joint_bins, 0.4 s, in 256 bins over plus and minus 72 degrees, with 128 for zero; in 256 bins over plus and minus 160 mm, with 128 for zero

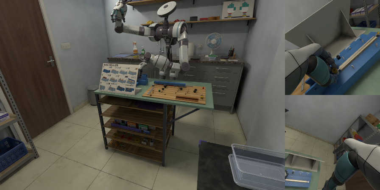R joints 114 47 -57 104 -104 107 -131, 649 -220 1496, 0 0 -100, 100 0 0, 119, tips 21 -14 152, 30 130 154, 6 130 155. L joints 42 23 -51 115 3 -89 58, 624 -2 906, 10 -3 -99, -99 -5 -10, 20, tips 22 -37 153, 34 -78 154, 9 -78 155. Torso joints 543. Base. Camera 1834 1043 1395, -70 -58 -41, -63 78 -4

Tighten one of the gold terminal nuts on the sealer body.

128 128 128 128 128 128 128 255 128 128 128 128 128 128 128 128 128 128 129 127 128 128 128 129 43 128 128 128 128 128 128 128 128 128 128 128 128 128
